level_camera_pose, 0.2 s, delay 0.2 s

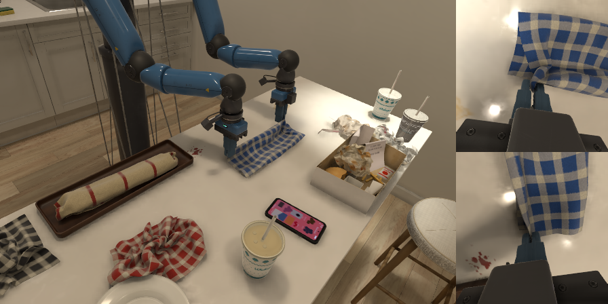R 60 597 745, 6 100 -5, 73 -8 -68, 3. L 257 596 972, 7 100 -7, -68 -1 -74, 9. Base. Camera 1560, 6 63 78, 100 -9 0
R515649436506600495573492432003 L564649493507600493432499426009 B500500500

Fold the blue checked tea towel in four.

R515653437504600497573495432004 L564653494506600494432499426007
